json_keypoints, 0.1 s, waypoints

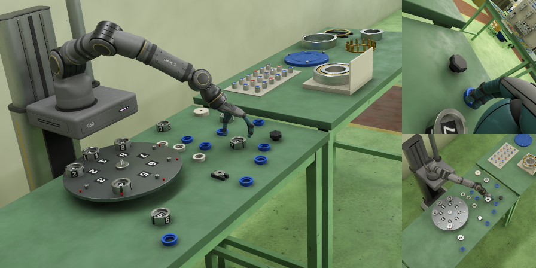R 606 207 49, 0 0 -100, 91 42 0, 68, tips 12 -1 105, 20 79 106, 5 79 105. Base. Camera 1583 -1092 783, -60 69 -41, 78 62 -9
{"arm": {"points": [605.1, 207.5, 168.8, 565.8, 188.7, 48.7, 645.4, 225.9, 49.0], "thumb": [12.2, -1.3, 104.6], "index": [19.8, 79.0, 105.6], "middle": [5.4, 79.3, 105.3]}, "base": [0.0, 0.0, 0.000]}

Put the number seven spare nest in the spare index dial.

{"arm": {"points": [605.1, 206.7, 160.3, 568.1, 189.0, 40.2, 642.9, 224.0, 40.4], "thumb": [12.2, 2.7, 104.6], "index": [19.8, 75.0, 105.5], "middle": [5.4, 74.3, 105.3]}, "base": [0.0, -0.1, 0.000]}
